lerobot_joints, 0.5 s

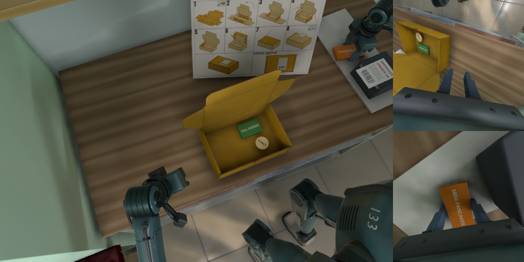R joints 70 71 -80 78 86 -79 -53, 461 -499 842, 1 0 -100, -86 51 0, 54. L joints 60 69 -48 102 101 -84 15, 461 295 984, 15 -45 -88, 29 87 -40, 26. Torso joints 370. Base. Camera 310 350 1793, 26 -21 -94, -63 -78 0
{"right_j1.pos": 70.0, "right_j2.pos": 70.8, "right_j3.pos": -80.4, "right_j4.pos": 77.8, "right_j5.pos": 85.8, "right_j6.pos": -79.1, "right_j7.pos": -52.7, "right_grip.pos": 49, "left_j1.pos": 59.8, "left_j2.pos": 68.6, "left_j3.pos": -48.4, "left_j4.pos": 102.4, "left_j5.pos": 101.2, "left_j6.pos": -83.8, "left_j7.pos": 15.5, "left_grip.pos": 24, "t1.pos": 369.7, "forward.pos": 0.0, "left.pos": 0.0, "turn_left.pos": 0.0}

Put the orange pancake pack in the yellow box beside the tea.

{"right_j1.pos": 70.0, "right_j2.pos": 70.8, "right_j3.pos": -80.4, "right_j4.pos": 77.8, "right_j5.pos": 85.8, "right_j6.pos": -79.1, "right_j7.pos": -52.7, "right_grip.pos": 46, "left_j1.pos": 59.8, "left_j2.pos": 68.6, "left_j3.pos": -48.4, "left_j4.pos": 102.4, "left_j5.pos": 101.2, "left_j6.pos": -83.8, "left_j7.pos": 15.5, "left_grip.pos": 24, "t1.pos": 369.7, "forward.pos": -0.2, "left.pos": 0.2, "turn_left.pos": 0.0}
